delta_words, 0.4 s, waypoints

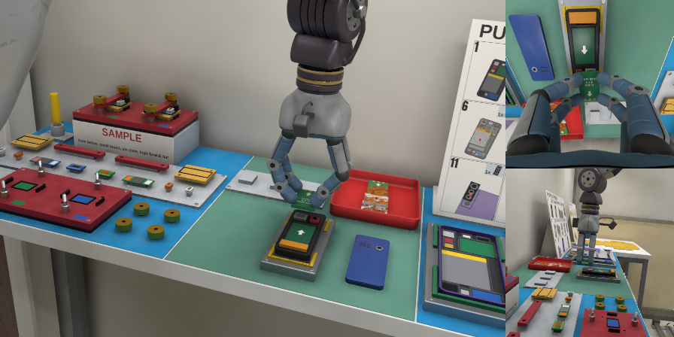R 97 327 663, 0 100 0, -95 0 31, 18, tips 18 -16 145, 18 18 146, -18 18 145, -18 -19 146. Camera 391, 2 41 91, 100 -6 0

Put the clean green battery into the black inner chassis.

R left 12 down 7 near 56 tipaway 0 close 15t500512495i500480492m500481492r500521491
